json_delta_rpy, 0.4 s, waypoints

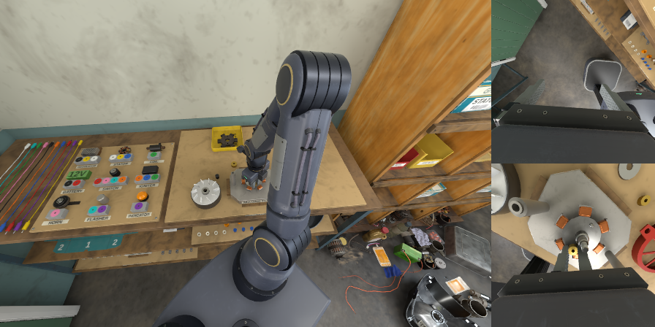R 295 -352 86, 0 0 -100, 7 -100 0, 17. L 326 441 327, 0 0 -100, 0 -100 0, 110. Base. Head -43 52. Camera 27 -51 739, 45 -42 -79, -68 -73 0

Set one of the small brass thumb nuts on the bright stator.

{"right": {"position": {"x": 0.1, "y": 2.4, "z": -1.5}, "rotation": {"roll": -0.1, "pitch": 0.1, "yaw": -35.5}, "grip": 0.00}, "left": {"position": {"x": 0.1, "y": -0.1, "z": -0.1}}, "base": {"forward": 0.0, "left": 0.1, "turn_left": 0.0}}
